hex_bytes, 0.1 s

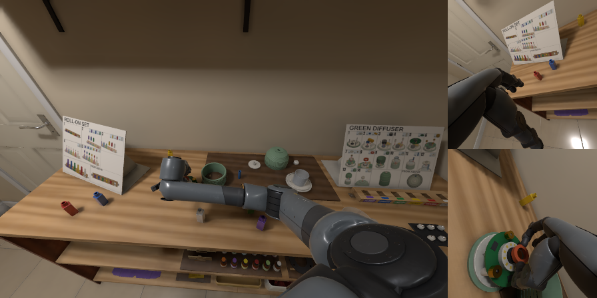R -168 541 463, 28 95 14, -42 -1 91, 16, tips 18 23 108, 26 67 109, 6 45 63, -14 43 56. L -547 320 72, -1 100 -1, 43 -1 -90, 96, tips 17 13 122, 29 -106 123, 6 -107 125, -18 -107 121. Base. Head -25 38. Camera 611, 0 62 79, 100 0 0

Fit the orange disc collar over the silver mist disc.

8077FE807803876800FC9800800800800800800800800800800800800800800800800800800000800800800800800800800800800800800800800800800800800
